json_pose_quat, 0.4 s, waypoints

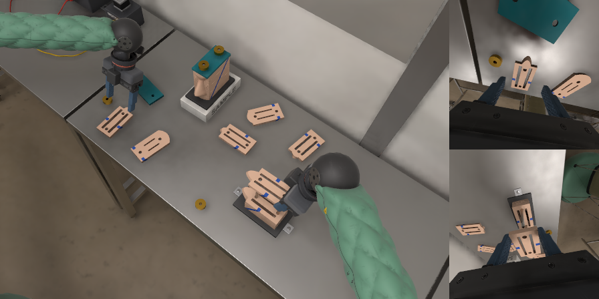R 703 -221 1033, 0 32 -95, -100 -1 0, 55. L 679 342 933, -38 -3 -93, 6 -100 0, 75. Camera 331 -326 1879, 38 30 -87, 64 -77 2
{"right": {"position": [0.703, -0.221, 1.033], "rotation": [0.115, -0.702, 0.693, 0.115], "gripper": 0.055}, "left": {"position": [0.679, 0.342, 0.933], "rotation": [0.007, 0.981, 0.031, -0.192], "gripper": 0.075}}

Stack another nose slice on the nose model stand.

{"right": {"position": [0.704, -0.220, 0.995], "rotation": [0.118, -0.701, 0.693, 0.120], "gripper": 0.045}, "left": {"position": [0.679, 0.342, 0.932]}}
